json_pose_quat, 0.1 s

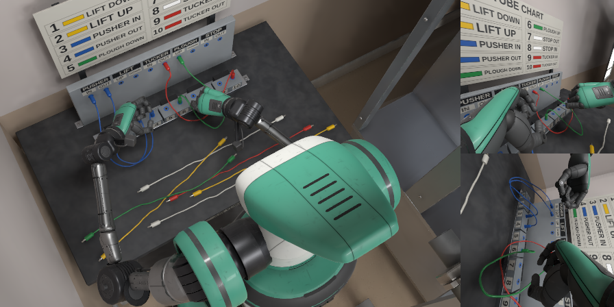R 501 -80 142, 56 -30 -77, 55 83 7, 9, tips 18 30 106, 18 64 108, 6 44 74, -10 40 66, -21 39 60. L 507 104 204, -6 -72 -69, -88 37 -31, 9, tips 17 -30 106, 18 -64 108, 6 -43 74, -10 -40 66, -21 -39 60. Base. Camera -141 326 1492, 31 -26 -91, -51 -86 7
{"right": {"position": [0.501, -0.080, 0.142], "rotation": [0.333, 0.282, 0.898, -0.064], "gripper": 0.009, "thumb": [0.018, 0.030, 0.106], "index": [0.018, 0.064, 0.108], "middle": [0.006, 0.044, 0.074], "ring": [-0.010, 0.040, 0.066], "little": [-0.021, 0.039, 0.060]}, "left": {"position": [0.507, 0.104, 0.204], "rotation": [0.223, 0.459, -0.796, 0.325], "gripper": 0.009, "thumb": [0.017, -0.030, 0.106], "index": [0.018, -0.064, 0.108], "middle": [0.006, -0.043, 0.074], "ring": [-0.010, -0.040, 0.066], "little": [-0.021, -0.039, 0.060]}, "base": [0.000, 0.000, 0.000]}

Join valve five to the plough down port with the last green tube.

{"right": {"position": [0.479, -0.079, 0.134], "rotation": [0.329, 0.317, 0.885, -0.087], "gripper": 0.010, "thumb": [0.017, 0.030, 0.107], "little": [-0.021, 0.040, 0.059]}, "left": {"position": [0.495, 0.133, 0.197], "rotation": [0.166, 0.429, -0.807, 0.370], "index": [0.017, -0.064, 0.108], "middle": [0.006, -0.043, 0.073]}}
